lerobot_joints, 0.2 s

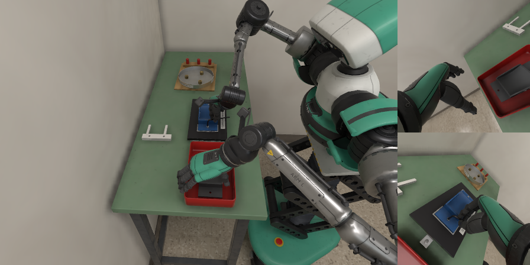R joints 126 15 -117 108 93 -101 158, 444 -81 75, 5 -4 -100, 28 -96 6, 0, tips 15 39 124, 23 53 126, 6 54 125, -10 43 56, -22 42 51. L joints 95 83 -69 129 74 -77 46, 464 279 169, 0 0 -100, -100 1 0, 96, tips 15 10 124, 21 -102 125, 4 -104 125, -12 -104 121, -28 -102 104. Torso joints 211. Base. Camera 448 622 695, 6 -70 -71, -100 -7 -2
{"right_j1.pos": 126.1, "right_j2.pos": 14.9, "right_j3.pos": -117.2, "right_j4.pos": 107.9, "right_j5.pos": 93.2, "right_j6.pos": -101.5, "right_j7.pos": 158.4, "right_grip.pos": 0, "right_thumb_x.pos": 14.5, "right_thumb_y.pos": 38.6, "right_thumb_z.pos": 124.2, "right_index_x.pos": 23.2, "right_index_y.pos": 53.4, "right_index_z.pos": 126.0, "right_middle_x.pos": 5.5, "right_middle_y.pos": 53.7, "right_middle_z.pos": 125.1, "right_ring_x.pos": -10.0, "right_ring_y.pos": 43.3, "right_ring_z.pos": 56.2, "right_little_x.pos": -22.2, "right_little_y.pos": 41.5, "right_little_z.pos": 50.9, "left_j1.pos": 95.3, "left_j2.pos": 82.9, "left_j3.pos": -68.9, "left_j4.pos": 129.0, "left_j5.pos": 73.5, "left_j6.pos": -77.5, "left_j7.pos": 46.2, "left_grip.pos": 100, "left_thumb_x.pos": 15.1, "left_thumb_y.pos": 9.7, "left_thumb_z.pos": 123.8, "left_index_x.pos": 21.3, "left_index_y.pos": -102.1, "left_index_z.pos": 125.5, "left_middle_x.pos": 3.7, "left_middle_y.pos": -103.8, "left_middle_z.pos": 125.3, "left_ring_x.pos": -12.4, "left_ring_y.pos": -104.2, "left_ring_z.pos": 121.4, "left_little_x.pos": -27.6, "left_little_y.pos": -101.5, "left_little_z.pos": 103.8, "t1.pos": 211.0, "forward.pos": 0.0, "left.pos": 0.0, "turn_left.pos": 0.0}

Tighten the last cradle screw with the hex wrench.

{"right_j1.pos": 127.3, "right_j2.pos": 14.9, "right_j3.pos": -117.4, "right_j4.pos": 107.9, "right_j5.pos": 94.2, "right_j6.pos": -101.1, "right_j7.pos": 157.6, "right_grip.pos": 0, "right_thumb_x.pos": 16.3, "right_thumb_y.pos": 54.4, "right_thumb_z.pos": 118.3, "right_index_x.pos": 21.5, "right_index_y.pos": 45.0, "right_index_z.pos": 122.9, "right_middle_x.pos": 5.8, "right_middle_y.pos": 46.0, "right_middle_z.pos": 121.2, "right_ring_x.pos": -10.1, "right_ring_y.pos": 43.4, "right_ring_z.pos": 55.7, "right_little_x.pos": -21.7, "right_little_y.pos": 41.7, "right_little_z.pos": 51.6, "left_j1.pos": 95.3, "left_j2.pos": 82.8, "left_j3.pos": -68.9, "left_j4.pos": 128.9, "left_j5.pos": 73.6, "left_j6.pos": -77.6, "left_j7.pos": 46.2, "left_grip.pos": 100, "left_thumb_x.pos": 15.2, "left_thumb_y.pos": 10.6, "left_thumb_z.pos": 123.9, "left_index_x.pos": 21.3, "left_index_y.pos": -103.1, "left_index_z.pos": 125.6, "left_middle_x.pos": 3.7, "left_middle_y.pos": -103.3, "left_middle_z.pos": 125.5, "left_ring_x.pos": -12.3, "left_ring_y.pos": -103.9, "left_ring_z.pos": 121.4, "left_little_x.pos": -27.9, "left_little_y.pos": -103.1, "left_little_z.pos": 103.4, "t1.pos": 210.6, "forward.pos": 0.1, "left.pos": 0.0, "turn_left.pos": 0.0}
